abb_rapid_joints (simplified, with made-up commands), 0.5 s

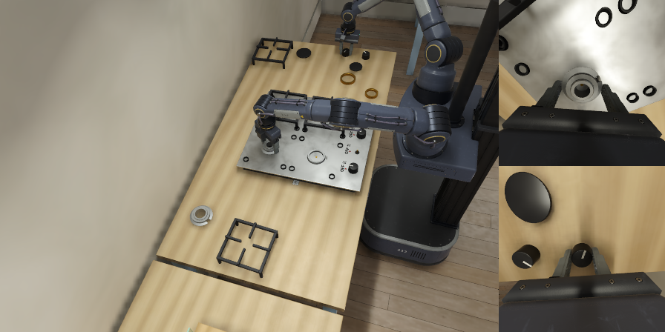R joints 38 42 19 88 -41 50 -91, 481 -414 836, 0 0 -100, 100 3 0, 36. L joints 17 61 24 50 -43 74 -114, 642 291 884, -1 0 -100, -85 53 0, 74. Torso joints 520. Base. Camera 201 1274 2180, 30 -53 -80, -93 -35 -12
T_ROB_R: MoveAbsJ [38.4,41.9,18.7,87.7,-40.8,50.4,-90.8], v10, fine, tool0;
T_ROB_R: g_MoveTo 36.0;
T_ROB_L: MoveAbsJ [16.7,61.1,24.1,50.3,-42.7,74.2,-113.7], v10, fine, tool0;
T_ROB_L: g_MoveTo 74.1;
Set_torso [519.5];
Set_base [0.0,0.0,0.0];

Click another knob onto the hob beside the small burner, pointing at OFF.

T_ROB_R: MoveAbsJ [32.1,31.4,18.6,96.7,-37.0,53.0,-76.1], v200, fine, tool0;
T_ROB_R: g_MoveTo 20.0;
T_ROB_L: MoveAbsJ [14.9,54.2,23.2,51.8,-39.4,78.8,-102.5], v150, fine, tool0;
